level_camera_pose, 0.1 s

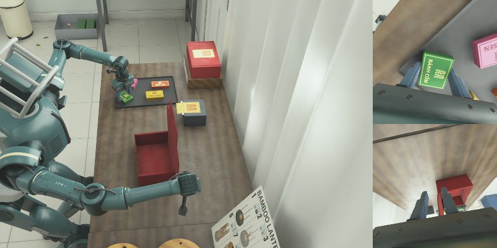R 18 1177 837, -10 85 52, -99 -1 -17, 30. L -282 1317 1516, 0 100 0, 72 0 70, 58. Base. Camera 1341, 2 71 71, 100 -3 0
R504794459490585552401499483030 L429829629500600500572500570058 B500500500

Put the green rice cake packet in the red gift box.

L429828629500600500572500570054
